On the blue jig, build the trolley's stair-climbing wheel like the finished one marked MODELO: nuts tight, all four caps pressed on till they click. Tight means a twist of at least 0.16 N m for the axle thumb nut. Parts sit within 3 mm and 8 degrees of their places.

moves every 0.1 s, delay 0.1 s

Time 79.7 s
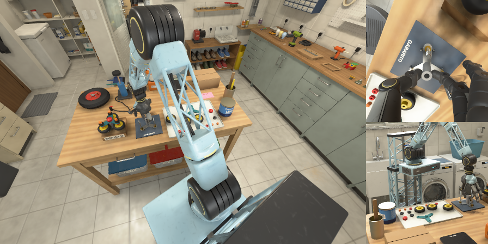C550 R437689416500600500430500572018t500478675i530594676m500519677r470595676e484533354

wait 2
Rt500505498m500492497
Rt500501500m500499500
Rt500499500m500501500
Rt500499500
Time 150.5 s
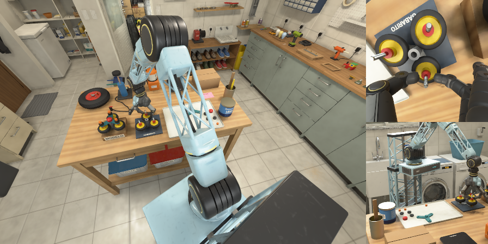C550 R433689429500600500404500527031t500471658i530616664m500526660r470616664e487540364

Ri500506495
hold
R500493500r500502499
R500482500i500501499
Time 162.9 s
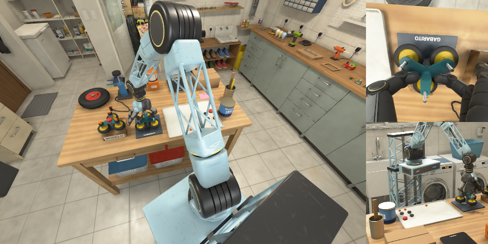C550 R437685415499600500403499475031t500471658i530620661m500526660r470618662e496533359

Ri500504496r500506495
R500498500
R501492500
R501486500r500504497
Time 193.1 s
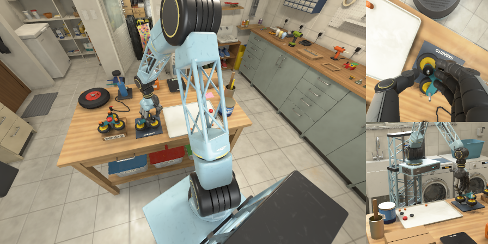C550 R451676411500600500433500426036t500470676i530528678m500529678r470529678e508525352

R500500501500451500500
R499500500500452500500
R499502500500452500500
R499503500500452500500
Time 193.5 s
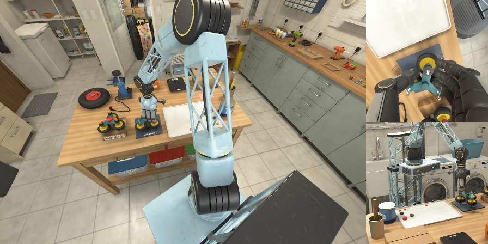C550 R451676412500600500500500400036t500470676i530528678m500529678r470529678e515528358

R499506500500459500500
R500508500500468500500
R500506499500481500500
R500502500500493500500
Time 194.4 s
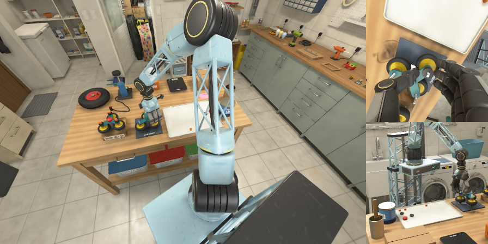C550 R451679412500600500556500417036t500470676i530528678m500529678r470529678e520532363

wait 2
Rt500503500i500497500m500496500r500497500
Rt500505500i500495500m500494500r500495500
Ri500495500m500494500
Rt500505500i500495500m500499500r500495500
Rt500505500i500495500r500495500
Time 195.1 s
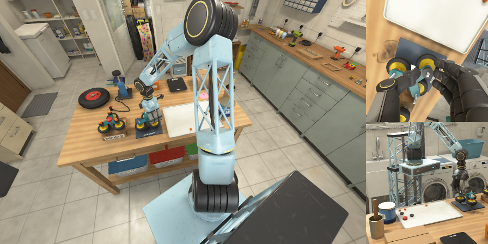C550 R451679412500600500556500417028t500474676i530524678m500525679r470524678e520532363

Rt500501500i500499500m500497499r500499500
Rt500505498i500498499m500494498r500499499
Rt500510496i500497498m500491497r500497498
R500500500500508500500t500511496i500496498m500491497r500496498
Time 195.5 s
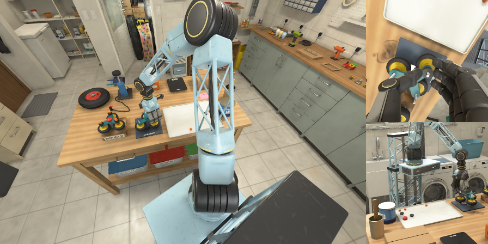C550 R451679412500600500556500417024t500478675i530520677m500525678r470520677e520532363

R500500499500526500500t500510496i500496499m500490497r500496499
R501500499500542500500
R501499499500548500500t500511496i500497499m500488497r500497499
R501500499500549500500i500498500r500498500
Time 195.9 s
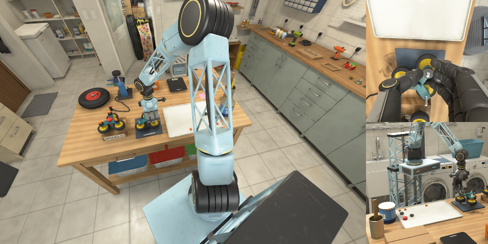C550 R451679412500600500506500400022t500479674i530516676m500525678r470517676e514529359

R501500499500549500500t500510497
R500500499500549500500t500509497
R500500499500549500500
R500500499500549500500t500508497m500489497
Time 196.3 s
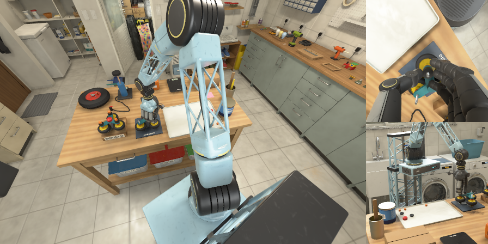C550 R451679411500600500437500423022t500479675i530515676m500524678r470515676e506526354

R500500499500549500500t500507498i500501501r500501501
R500500499500548500500
R500500499500548500500t500506498i500501500m500490497
R500500499500549500500t500505498i500501500m500491498r500501500
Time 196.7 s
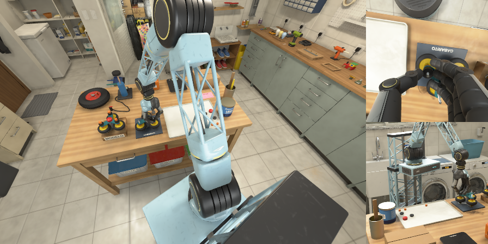C550 R451679411500600500401500485022t500478675i530516677m500524679r470516677e499525349

R500500499500549500500t500505499
R500500499500548500500i500501500r500501500
R500500499500548500500
R500501499500549499500
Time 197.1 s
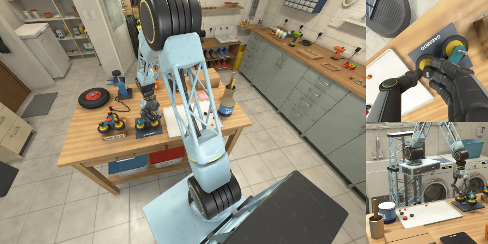C550 R451679411499600500417500555023t500478675i530516677m500525679r470517677e492524344

R500501499500549499500t500504499m500491498
R500501499500549500500
R500501500500549500500t500503499i500501501
R500501500500548500500m500491498r500501501
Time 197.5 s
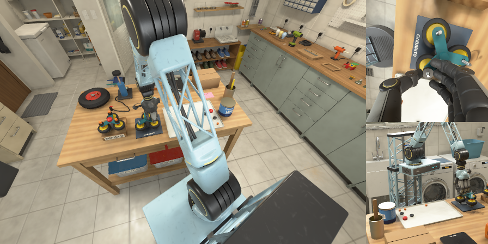C550 R451679411500600500477500597023t500478675i530517677m500525679r470517677e484524340

R500501499500548500500m500492498
R500501499500549500500t500503499r500501500
R500501499500549499500t500502499e477505488
R500501499499548499500i500501500r500501500
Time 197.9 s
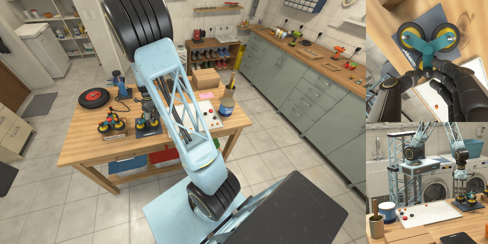C550 R450679411500600500548500588023t500478676i530518678m500524679r470518677e475526335

R500501500500548500500
R500501500500549500500t500503499
R500501499500549500500t500505499i500499500m500492498r500499500
R499501500500548500500
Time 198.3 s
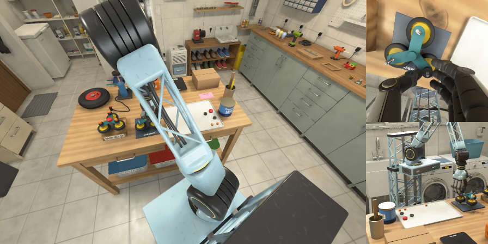C550 R450679411500600500595500533023t500477675i530518678m500524679r470519677e467528331

R500501500500548499500
R500501500499549499500
R500501500499549500500t500504499
R500501500500548500500t500503499i500501500r500501500
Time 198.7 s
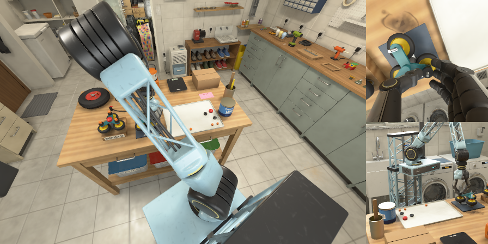C550 R450679411500600500592500460023t500478676i530517678m500524679r470518677e458532326

R500501499500548499500m500493498e474513487
R500501500500547499500t500502499
R500501500500532500500t500503499
R500501500500513500500t500504499
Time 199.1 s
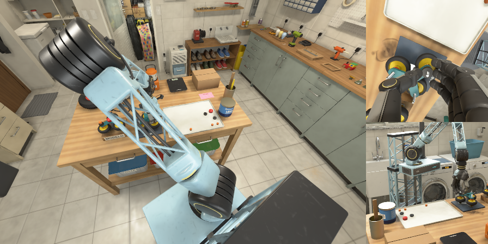C550 R451680412500600500550500414023t500477676i530518678m500524679r470519677e450537322

Ri500499500m500493498
Rt500505499
Rt500504499m500494498
R500501500500501500500t500501500i500501500m500497499
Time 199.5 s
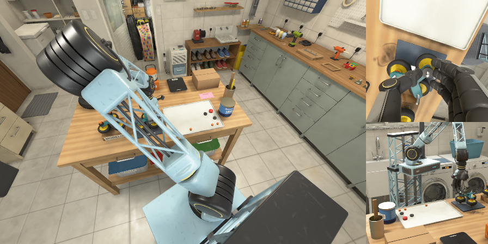C550 R450680412500600500549500413023t500477676i530518678m500524679r470519677e449537322

R500501499500502500500t500499500m500501500
R500500499r500501500
R500500500500498500500t500499500i500502500m500501500r500502500
R500497500500488500500t500499500i500502500m500501500
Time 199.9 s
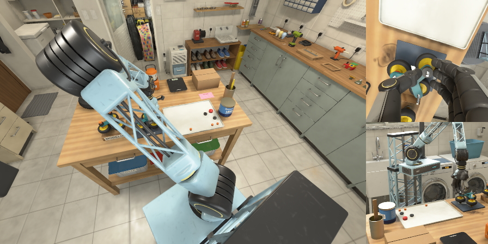C550 R450680411500600500548500412026t500476676i530519678m500525679r470519677e449537321

R500493500500478500500t500497500i500503500m500502500r500503500
R501492500500466500500t500494499i500508500m500505499r500507500
R500495499500456500500t500494500i500508500m500504499r500507500
R500498500500452500500t500496500m500502499
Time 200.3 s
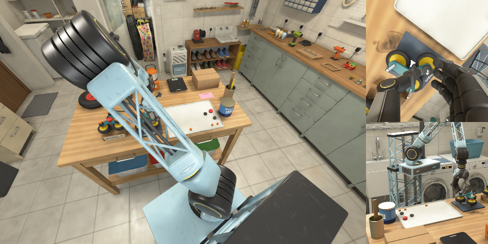C550 R450677411500600500583500445034t500471676i530526678m500529679r470525677e456532323

R500499499500452500500
R500499499500452500500r500502501
R500499499499451500500
R500499500500451500500
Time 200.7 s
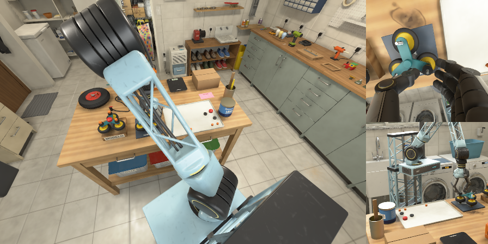C550 R450677411501600500599499516036t500470676i530528678m500529678r470529678e465528328

R501500500500452501500
R501500499500452501500
R501499499500452500500
R501500499500451500500
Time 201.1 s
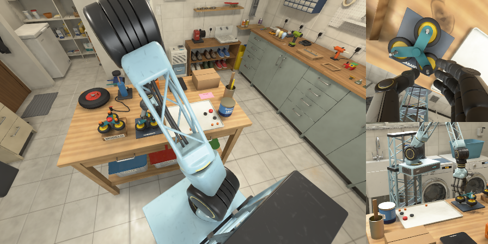C550 R450677411500600500563500578036t500470676i530528678m500529678r470529678e474525332

R500500499500451500500
R501500500500452500500
R501500500499452500500
R501500500499452500500
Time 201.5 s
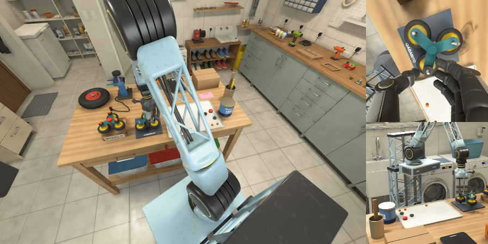C550 R451677410500600500494500600036t500470676i530528678m500529678r470529678e482524337

R501500501500451500500
R501499500500451500500
R501499500500452500500
R501500501500452501500
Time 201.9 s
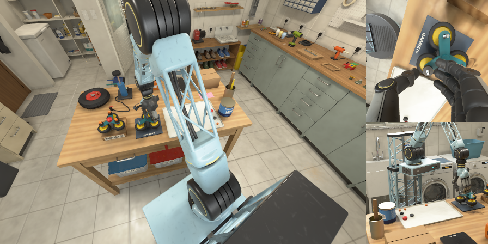C550 R451677411501600500428500570036t500470676i530528678m500529678r470529678e490523341

R501500501499451501500
R501500501500451500500e514501509
R500500501500452500500
R500500500500452500500
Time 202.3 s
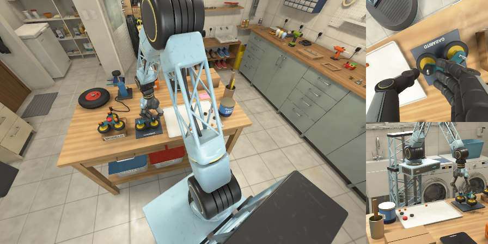C550 R451677411500600500400500503036t500470676i530528678m500529678r470529678e497523346

R501500501500452500500
R500500501500451500500
R499500501500451500500
R499500501500452500500
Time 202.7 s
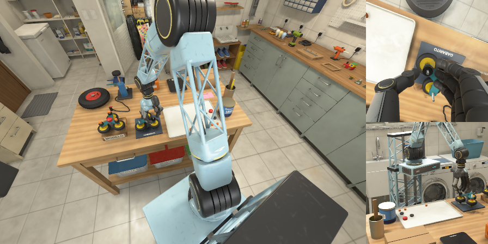C550 R451677411500600500424500435036t500470676i530528678m500529678r470529678e504524350

R500500501500452500500
R499500500500451500500
R499500500500451500500
R499501500500452500500
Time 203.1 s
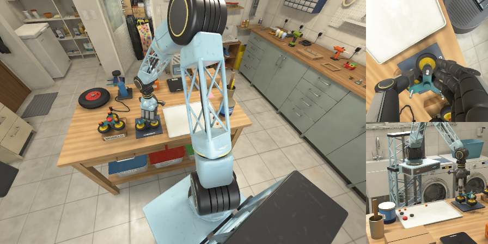C550 R451677411500600500488500401036t500470676i530528678m500529678r470529678e511527355

R500503500500452500500
R500505500500457500500
R499508500499466500500
R499506500500479500500
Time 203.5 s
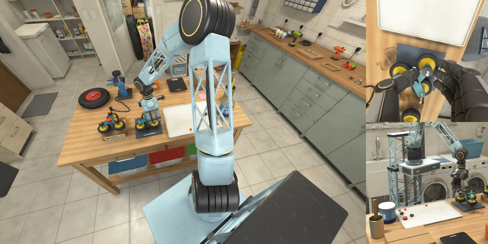C550 R450679411501600500549500413036t500470676i530528678m500529678r470529678e518530362

R500503500500491501500
hold
hold
hold
